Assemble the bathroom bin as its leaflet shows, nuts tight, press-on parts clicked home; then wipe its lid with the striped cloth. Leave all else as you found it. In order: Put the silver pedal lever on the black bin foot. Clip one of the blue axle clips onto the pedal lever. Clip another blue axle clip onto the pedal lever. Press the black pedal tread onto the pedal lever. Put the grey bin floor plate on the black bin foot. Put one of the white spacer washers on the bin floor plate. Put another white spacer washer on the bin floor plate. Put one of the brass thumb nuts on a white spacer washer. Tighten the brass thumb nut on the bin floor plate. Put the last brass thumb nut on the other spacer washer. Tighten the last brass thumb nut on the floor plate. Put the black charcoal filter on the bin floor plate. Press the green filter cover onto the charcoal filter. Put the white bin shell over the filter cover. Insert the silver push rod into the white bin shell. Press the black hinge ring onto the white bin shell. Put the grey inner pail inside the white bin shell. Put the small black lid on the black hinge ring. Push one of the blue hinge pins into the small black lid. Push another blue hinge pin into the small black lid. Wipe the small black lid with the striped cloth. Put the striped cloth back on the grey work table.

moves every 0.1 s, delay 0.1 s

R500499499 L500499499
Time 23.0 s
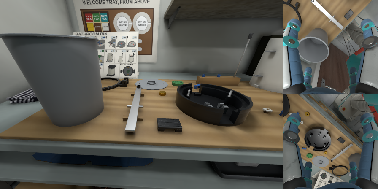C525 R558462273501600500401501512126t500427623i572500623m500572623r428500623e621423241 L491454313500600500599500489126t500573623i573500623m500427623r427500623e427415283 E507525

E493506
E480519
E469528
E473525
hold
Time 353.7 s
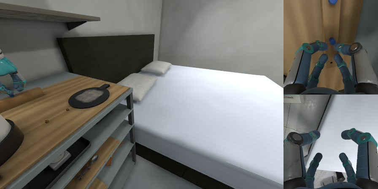C532 R567473314500598521570485569056t500465623i535500623m500535623r466500623e625444267 L368550337481598510407485468020t500517623i517500623m500483623r483500623e370465268 E500532

L492509494
L497507498
hold
hold
Lt500496500i496500500m500504500r505500500
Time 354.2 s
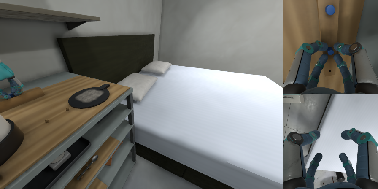C532 R567473314500598521570485569056t500465623i535500623m500535623r466500623e625444267 L366554335481598510407485468020t500517623i517500623m500483623r483500623e369466267 E500532

Lt500495500r506500500
Lt500495500i495500500m500505500r506500500
Lt500495500i495500500m500505500r506500499
Lt500495500i495500500m500505500r506500499
Lt500499500i499500500m500501500r502500499
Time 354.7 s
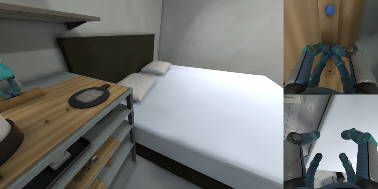C532 R567473314500598521570485569056t500465623i535500623m500535623r466500623e625444267 L366554335481598510407485468009t500511624i512500624m500488624r489500624e369466267 E500532

Lt500492495i488500493m500512493r514500492
Lt500484489i477500484m500523484r524500483
Lt500479485i471500477m500529477r530500476
Lr529500477
Lm500528479
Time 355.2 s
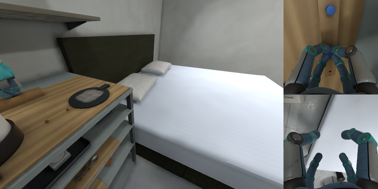C532 R567473314500598521570485569056t500465623i535500623m500535623r466500623e625444267 L366554335481598510407485468005t500509622i510500622m500490622r491500622e369467267 E500532

Lt500481486i473500479
hold
hold
L499497499500500501500
L499494499
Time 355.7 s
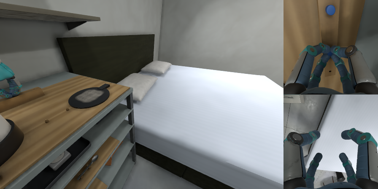C532 R567473314500598521570485569056t500465623i535500623m500535623r466500623e625444267 L366554335480598510407484468005t500509622i510500622m500490622r491500622e369466267 E500532

L500490500
L500487500
L500486499
L500487499
L500489499
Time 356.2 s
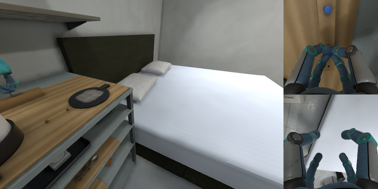C532 R567473314500598521570485569056t500465623i535500623m500535623r466500623e625444267 L366548335480598510407484468005t500509622i510500622m500490622r491500622e368464266 E500532

L500492499
L505491499500501500500
L512486498500503499500
L522476496500507499500
L530467494500510498500
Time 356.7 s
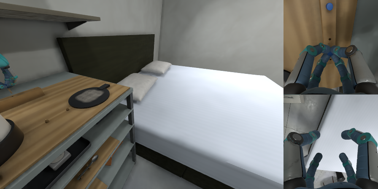C532 R567473314500598521570485569056t500465623i535500623m500535623r466500623e625444267 L371541335482598511405485473005t500509622i510500622m500490622r491500622e368460264 E500532

L535461493500511498500
L537459493500512498500
L538459493500512498500
L537459491500511498500e503481496
L535459489500510499500e504480496
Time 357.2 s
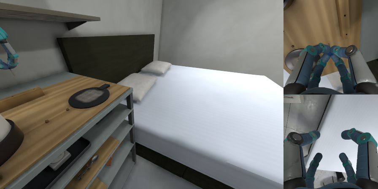C532 R567473314500598521570485569056t500465623i535500623m500535623r466500623e625444267 L391520332488598514401489494005t500509622i510500622m500490622r491500622e368450260 E500532

L535459486500509499500
L535459485501508499500
L534459484501507499500
L534458484500507499500
L534459484500508499500
